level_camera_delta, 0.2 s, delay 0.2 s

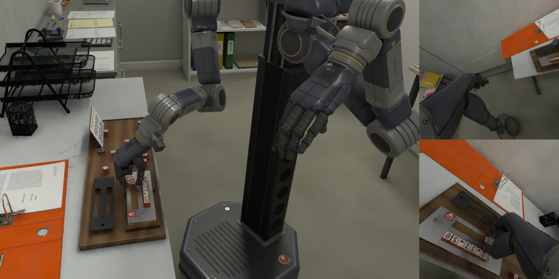R -194 663 809, 7 100 2, -98 7 -19, 7, tips 15 31 125, 15 63 126, 7 43 72, -10 41 63, -22 40 56. L 181 350 569, 0 100 0, 80 0 61, 96, tips 15 12 123, 21 -106 124, 4 -106 125, -13 -107 122, -28 -104 102. Base. Camera 1461, 2 54 84, 100 -4 0

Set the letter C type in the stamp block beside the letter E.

R484479535505483502502t500497499i500502499m499500503r500500503l500500501 L500500500500500500500 B500500500
